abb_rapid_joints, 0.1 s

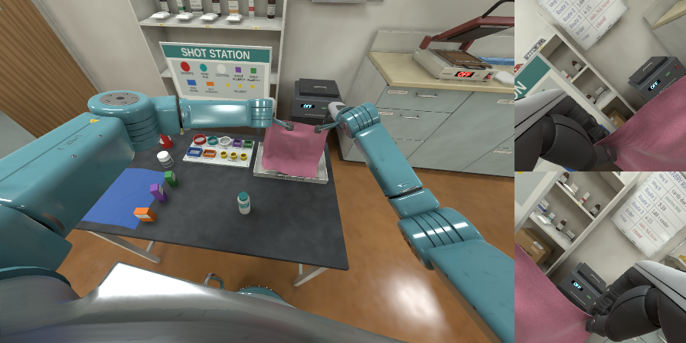R joints 56 12 -38 74 8 -57 33, 701 -117 220, 39 3 -92, 92 8 39, 0, tips 14 42 125, 21 51 126, 4 49 125. L joints 87 20 -97 77 24 -62 86, 682 98 219, 38 4 -92, -92 -8 -39, 0, tips 15 -39 125, 22 -50 126, 4 -46 125. Torso joints 359. Base. Camera 125 17 609, 61 14 -78, 22 -98 0
T_ROB_R: MoveAbsJ [55.8,11.6,-38.3,74.1,7.9,-57.3,33.0], vmax, fine, tool0;
T_ROB_R: g_MoveTo 0.0;
T_ROB_R: Set_thumb [14.5,41.6,124.7];
T_ROB_R: Set_index [21.5,51.0,125.7];
T_ROB_R: Set_middle [4.1,49.1,125.4];
T_ROB_L: MoveAbsJ [87.3,19.6,-97.0,77.0,23.5,-61.7,86.3], vmax, fine, tool0;
T_ROB_L: g_MoveTo 0.0;
T_ROB_L: Set_thumb [15.5,-38.9,125.0];
T_ROB_L: Set_index [21.5,-50.4,125.7];
T_ROB_L: Set_middle [4.3,-46.4,125.5];
Set_torso [358.6];
Set_base [0.0,0.0,0.0];

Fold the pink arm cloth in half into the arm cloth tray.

T_ROB_R: MoveAbsJ [55.5,12.3,-38.0,76.8,8.1,-59.5,33.0], vmax, fine, tool0;
T_ROB_R: Set_thumb [15.7,52.5,121.2];
T_ROB_R: Set_index [20.3,42.1,122.5];
T_ROB_R: Set_middle [4.6,46.0,123.9];
T_ROB_L: MoveAbsJ [88.0,20.5,-96.6,79.6,24.0,-63.6,86.2], vmax, fine, tool0;
T_ROB_L: g_MoveTo 0.4;
T_ROB_L: Set_thumb [16.4,-52.5,121.3];
T_ROB_L: Set_index [20.1,-40.5,122.4];
T_ROB_L: Set_middle [4.1,-43.4,124.0];
Set_base [0.0,0.1,0.0];
